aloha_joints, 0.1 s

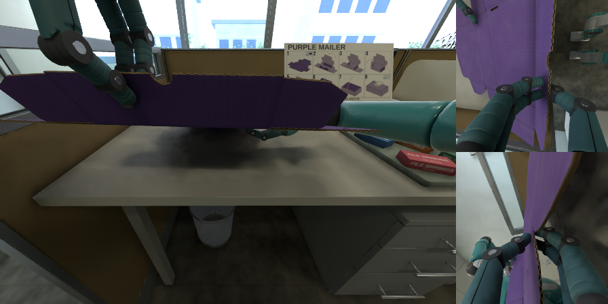R joints 66 31 -33 43 137 -83 87, 567 -53 76, -13 99 -5, -17 -7 -98, 0, tips 0 -8 145, 12 8 147, -12 6 145. L joints 133 68 -98 137 93 -65 89, 382 104 197, 20 -10 -97, -97 10 -21, 0, tips 0 26 144, 12 11 140, -12 12 140. Torso joints 420. Base. Head 0 32. Camera 191 0 223, 85 0 -53, 0 -100 0
[2.314, 1.188, -1.715, 2.383, 1.619, -1.139, 1.552, 0.00, 0.000, 0.026, 0.144, 0.012, 0.011, 0.140, -0.012, 0.012, 0.140, 1.149, 0.548, -0.576, 0.755, 2.392, -1.447, 1.522, 0.00, 0.000, -0.008, 0.145, 0.012, 0.008, 0.147, -0.012, 0.006, 0.145, 0.420, 0.000, 0.000, 0.000, -0.001, 0.559]

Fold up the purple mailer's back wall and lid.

[2.275, 1.183, -1.734, 2.387, 1.556, -1.115, 1.533, 0.00, 0.000, 0.007, 0.138, 0.012, 0.023, 0.131, -0.012, 0.018, 0.136, 1.104, 0.595, -0.584, 0.861, 2.398, -1.353, 1.375, 0.00, 0.000, 0.016, 0.131, 0.012, -0.010, 0.137, -0.012, -0.011, 0.137, 0.420, 0.000, 0.000, 0.000, -0.002, 0.559]
